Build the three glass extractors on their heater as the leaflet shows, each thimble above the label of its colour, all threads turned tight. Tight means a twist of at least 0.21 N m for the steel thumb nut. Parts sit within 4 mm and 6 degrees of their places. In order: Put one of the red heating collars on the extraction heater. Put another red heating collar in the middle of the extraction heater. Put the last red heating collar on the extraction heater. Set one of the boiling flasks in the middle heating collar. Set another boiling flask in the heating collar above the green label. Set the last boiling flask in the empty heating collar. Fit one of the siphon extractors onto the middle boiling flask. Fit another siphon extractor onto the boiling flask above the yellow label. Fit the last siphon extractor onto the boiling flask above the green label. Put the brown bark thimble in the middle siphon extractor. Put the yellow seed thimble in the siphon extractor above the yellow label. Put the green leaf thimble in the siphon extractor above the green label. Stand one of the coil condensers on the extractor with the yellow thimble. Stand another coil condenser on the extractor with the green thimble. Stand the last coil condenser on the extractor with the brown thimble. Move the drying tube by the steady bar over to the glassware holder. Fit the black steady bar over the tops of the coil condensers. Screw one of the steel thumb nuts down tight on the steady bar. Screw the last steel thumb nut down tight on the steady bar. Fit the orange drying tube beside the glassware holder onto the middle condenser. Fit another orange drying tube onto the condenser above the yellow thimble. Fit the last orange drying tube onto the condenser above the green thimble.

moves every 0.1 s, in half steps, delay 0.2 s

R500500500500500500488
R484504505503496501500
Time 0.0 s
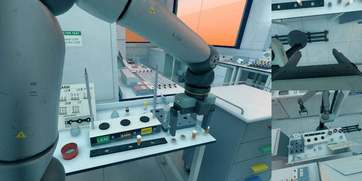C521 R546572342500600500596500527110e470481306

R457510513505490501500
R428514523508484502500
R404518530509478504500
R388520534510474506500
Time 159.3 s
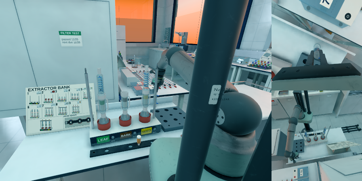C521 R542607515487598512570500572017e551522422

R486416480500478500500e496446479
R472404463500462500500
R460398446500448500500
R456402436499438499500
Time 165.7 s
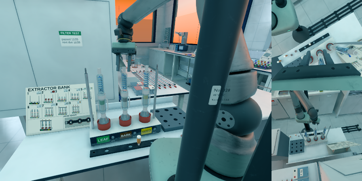C521 R487541408494595471402500522043e549460360

R537610475508554494500
R538610482508554494500
R540610480508554494500
R538612482507554493500
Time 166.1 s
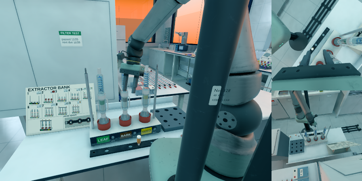C521 R494565400485597479420501560043e552458355

R537612486506552492500
R537610492504550493500
R534606497503548494500
R527590504501542499500
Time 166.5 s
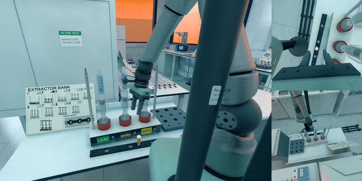C521 R503590396484598490451501587043e547460360

R518570510501532501500
R513548513501520501500
R504528510500510500500
R501512504500504500500
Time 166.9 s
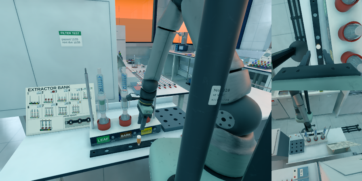C521 R510611397483599497482500598043e541470377

hold
R500500500
hold
hold
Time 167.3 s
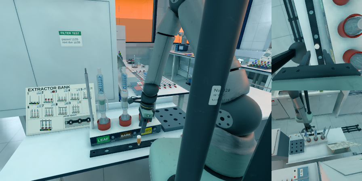C521 R510614398483599497485500599043e541471379

hold
R494528500
R489558500
R487566501
R489558500
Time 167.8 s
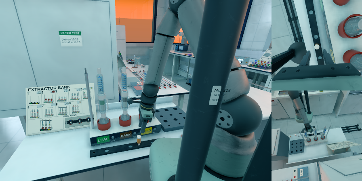C521 R509616398483599497485500599043e540472381

R492544500
R493530499
R497514500
R500504500
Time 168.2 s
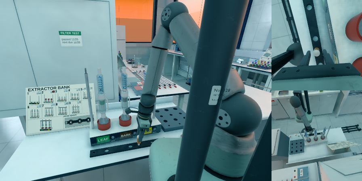C521 R507629398483599497485500599043e537483393

hold
hold
R500500500500500500460
R500500500500502500460
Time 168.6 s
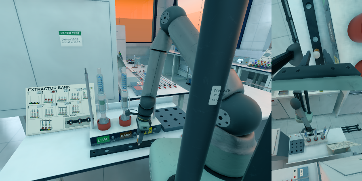C521 R506631398483599497485500599043e537485395

R500500500500502500461
hold
R500496500
R500482500
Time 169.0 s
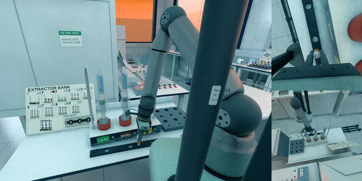C521 R506631398483599497486500599022e537485395

R500464500
R504450501
R514442506500504500500
R534440514500514500500e524450445
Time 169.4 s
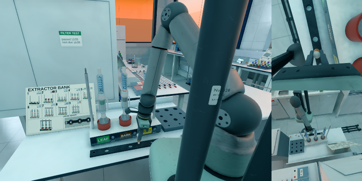C521 R506627398483598498486500599022e537481391

R558442524500526500500e537452449
R579452534500534500500e550460465
R595464541500542500500e554470477
R603480541499548499500
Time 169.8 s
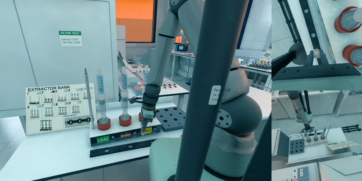C521 R516612402482598500500500600022e547468378

R606494541499552499500
R605510542500556500500
R600526544500560500500
R588542548500558500500
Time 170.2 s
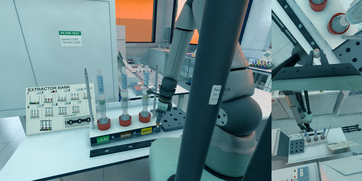C521 R539609412484598506537500593022e559466380

R572554550501552499500
R551556540501540499500
R531550525500528500500
R516538516500514500500
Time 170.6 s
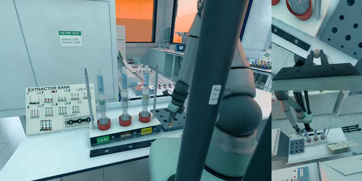C521 R556617421487598512569500572022e570473390

R506526506500504500500
R501512501
hold
hold
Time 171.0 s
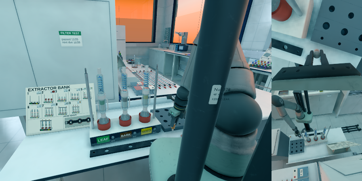C521 R560626425489599513578500562022e581481399

hold
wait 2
R500504500
R499506501
R499506501
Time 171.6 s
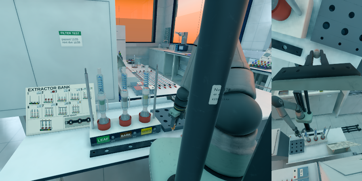C521 R560627425489599513578500562022e582482399

R499508499
R501510499501502499500
R500510500
R500510500500500500500
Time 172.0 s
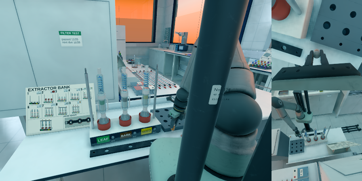C521 R560629425489599513578500562022e583483400

R500510500
R500510500
R500510500
R500510500
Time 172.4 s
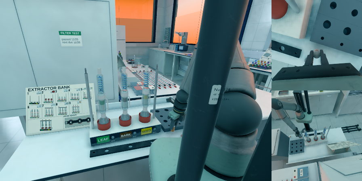C521 R560631425490599514579500562022e586486403

R500510500
R500510500
R500508500
hold
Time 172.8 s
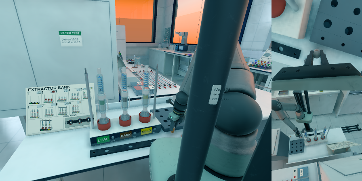C521 R560633425490599514578500562022e587488404

R500500500
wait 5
R500500500500500500523
hold
hold
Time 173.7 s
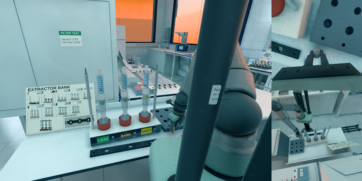C521 R560634425490599514578500562022e588489404

hold
hold
hold
R500496500500500500518
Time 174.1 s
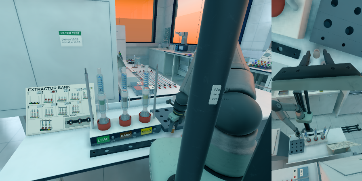C521 R560634425490599514578500562045e588489404

R501472496
R501446490500496500500
R494426480499490499500
R483418475497482497500
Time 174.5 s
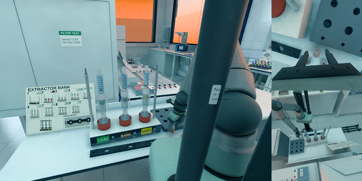C521 R560631424490599514578500562063e586486402

R460434469497472497500
R442456465497460497500
R419478459497448497500
R400492450496440496500
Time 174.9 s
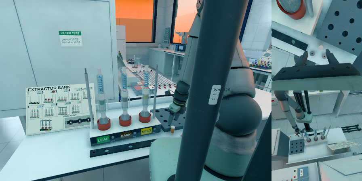C521 R554614418489599510566499575063e562469384

R393502449497438494500
R390508452499438496500
R391514456499440496500
R391522459499446496500
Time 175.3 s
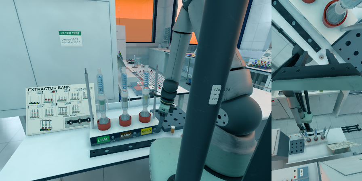C521 R532613408489599503526500597063e545469378

R394530465499454493500
R402536470501462490500
R418536477503472492500
R438532486501482493500
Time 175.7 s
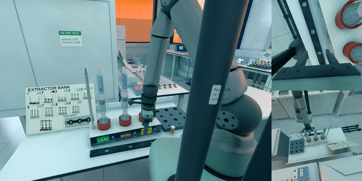C521 R511617400493600499491500600063e531473375

R459524493501490493500
R475516494501494496500
R489506497
hold
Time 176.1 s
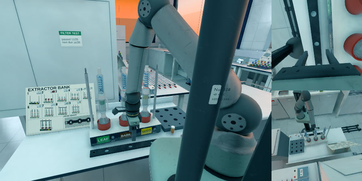C521 R497624396500600500475500597063e514481369

R500500500
hold
hold
hold
R500530500
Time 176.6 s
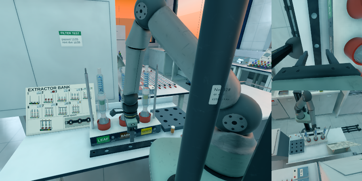C521 R495625396500600500474500597063e513482369

R500560500
R500568500500502500500
R500560500
R500546500
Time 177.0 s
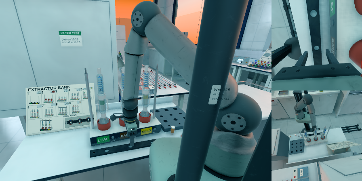C521 R495635396500600500474500597063e509489375

R500530500
R499514499
hold
hold
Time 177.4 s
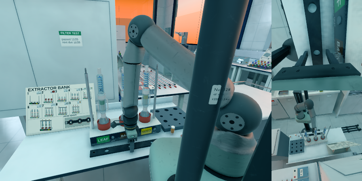C521 R495642396500600500475500597063e507495380

hold
R500500500500500500460
R500500500500500500460
R500500500500500500460
R500500500500500500490
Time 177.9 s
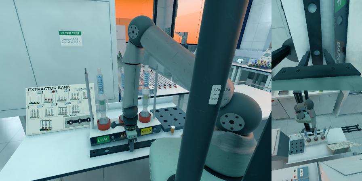C521 R495643396500600500475500597040e507495380

R500488500500500500490
R500468500500500500490
R500440497e516452459
R501414493e524432436
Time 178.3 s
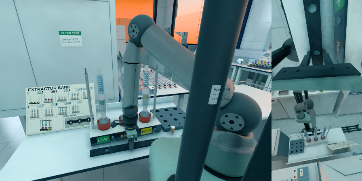C521 R495639396500600500475500597040e508493378

R500394489500498500500e534422424
R499386487500496500500e544420417
R496384487500496500500
R494382489499496499500
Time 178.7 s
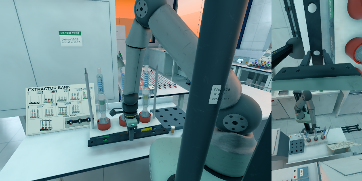C521 R495621394500600500474500597040e513481367

R493380493499494499500
R493382496500494500500
R493382496500494500500
R493380496500494500500
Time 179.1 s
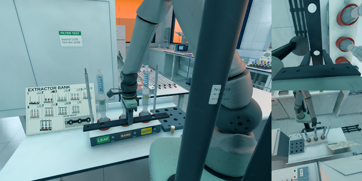C521 R494595392500600500470500595040e527465351

R493380496500494500500
R493380499500494500500
R492382503500494500500
R490382510
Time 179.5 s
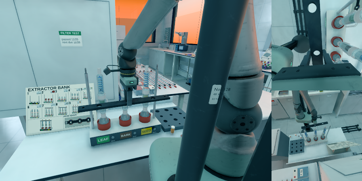C521 R493568391500600500466500594040e545457342

R490386521500498500500
R489394537500496500500
R486410554500498500500
R486432571500502500500e458510514
